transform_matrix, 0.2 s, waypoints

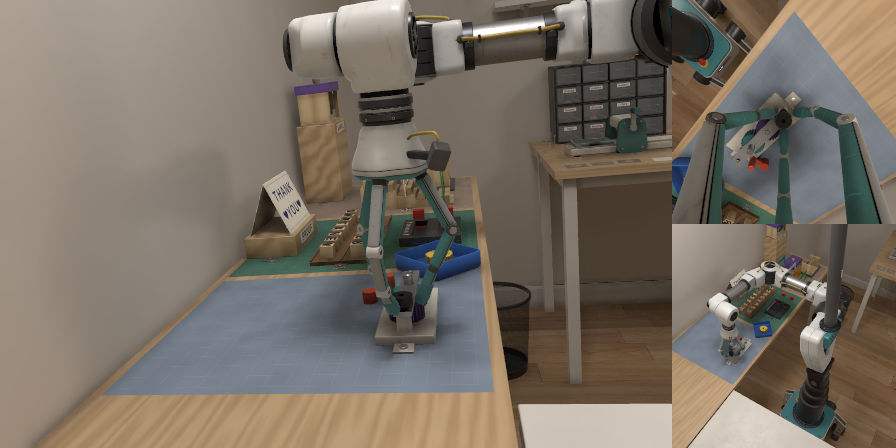R 440 152 54, 2 1 -100, 96 27 2, 32, tips 0 -22 199, 19 11 200, -19 11 199. Camera 339 811 311, 24 -94 -23, -97 -22 -12
matrix: -0.267 0.963 0.017 0.440 0.964 0.267 0.008 0.152 0.003 0.019 -1.000 0.054; gripper: 0.032; thumb: 0.000 -0.022 0.199; index: 0.019 0.011 0.200; middle: -0.019 0.011 0.199

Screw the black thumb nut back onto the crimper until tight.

matrix: -0.793 0.609 0.009 0.440 0.609 0.793 0.010 0.152 -0.002 0.013 -1.000 0.054; gripper: 0.029; thumb: 0.000 -0.020 0.199; index: 0.016 0.009 0.199; middle: -0.017 0.010 0.199
